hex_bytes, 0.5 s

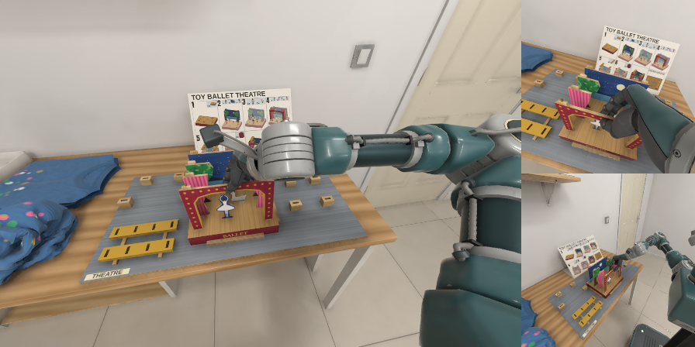R -74 307 324, -45 89 1, -9 -6 99, 1, tips 15 37 124, 24 52 125, 6 53 125, -10 43 56, -22 42 51. Base. Head -17 40. Camera 500, 0 64 77, 100 0 0

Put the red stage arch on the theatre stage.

7EC7F8831800800800FA17E372A85181887C828800865829800800800800800800800800800800800
